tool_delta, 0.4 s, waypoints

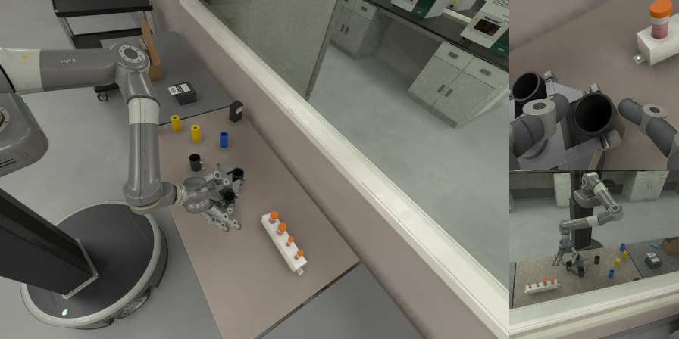R -17 686 402, 75 56 36, 18 35 -92, 49, tips 0 -37 176, 30 107 171, 0 35 178, -30 107 171. Camera 788, 9 79 60, 99 -11 0

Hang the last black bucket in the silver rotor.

R495464451488502500510t500496500i500517487m500504500r500517487
